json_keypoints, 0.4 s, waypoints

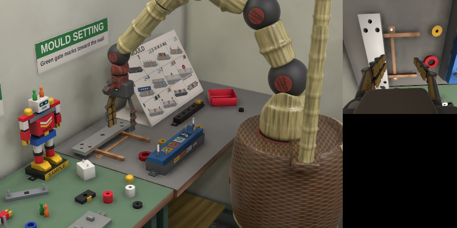R 626 -183 94, -1 0 -100, -93 37 1, 81. Base. Camera 149 1698 1017, 14 -90 -42, -99 -15 0
{"arm": {"points": [627.3, -183.2, 213.7, 673.0, -201.6, 93.1, 578.9, -164.6, 94.2]}, "base": [0.0, 0.0, 0.000]}

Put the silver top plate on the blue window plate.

{"arm": {"points": [705.7, -200.8, 192.6, 752.6, -219.5, 72.6, 658.6, -182.4, 72.6]}, "base": [0.1, -0.2, 0.000]}
